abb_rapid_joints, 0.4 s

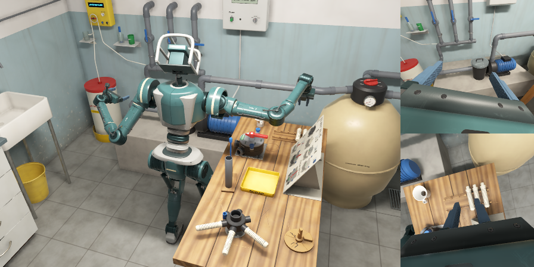R joints -42 83 65 80 -92 89 -17, 389 -641 1041, 39 1 -92, 2 -100 -1, 33. L joints -45 17 84 119 117 -67 109, 215 535 1024, 97 -11 -20, -16 -94 -28, 110. Torso joints 373. Base. Camera -1521 -770 2058, 77 33 -55, 36 -93 -4
T_ROB_R: MoveAbsJ [-42.2,83.4,64.9,79.5,-92.0,89.3,-17.4], vmax, fine, tool0;
T_ROB_R: g_MoveTo 33.1;
T_ROB_L: MoveAbsJ [-44.8,17.3,84.0,119.5,116.6,-66.6,109.3], vmax, fine, tool0;
T_ROB_L: g_MoveTo 110.0;
Set_torso [372.7];
Set_base [0.0,0.0,0.0];

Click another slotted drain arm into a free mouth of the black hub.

T_ROB_R: MoveAbsJ [-42.3,83.6,64.7,79.3,-91.8,89.1,-17.5], vmax, fine, tool0;
T_ROB_L: MoveAbsJ [-44.8,17.3,84.0,119.6,116.4,-66.5,109.5], vmax, fine, tool0;
Set_base [11.2,-3.9,0.0];
